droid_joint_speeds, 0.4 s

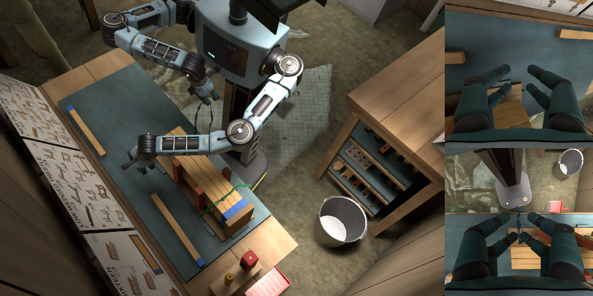R joints 98 20 -89 124 113 -81 26, 228 14 304, -27 6 -96, 22 97 0, 27, tips 19 -21 131, 19 21 131, -19 9 129, -19 -9 129. L joints 73 7 -86 59 -92 67 -52, 542 -59 150, 0 -35 -94, -19 -92 35, 26, tips 18 21 131, 19 -21 131, -19 -21 131, -19 21 131. Torso joints 831. Base. Camera 899 541 1414, -42 -27 -87, -62 79 5

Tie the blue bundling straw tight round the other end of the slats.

[0.00, 0.00, 0.00, 0.00, 0.00, 0.00, 0.00, 0.76, 0.000, 0.000, 0.000, 0.000, 0.000, 0.000, 0.000, 0.000, 0.000, 0.000, 0.000, 0.000, 0.00, 0.00, 0.00, 0.00, 0.00, 0.00, 0.00, 0.77, 0.000, 0.000, 0.000, 0.000, 0.000, 0.000, 0.000, 0.000, 0.000, 0.000, 0.000, 0.000, 0.000, 0.000, 0.000, 0.000]
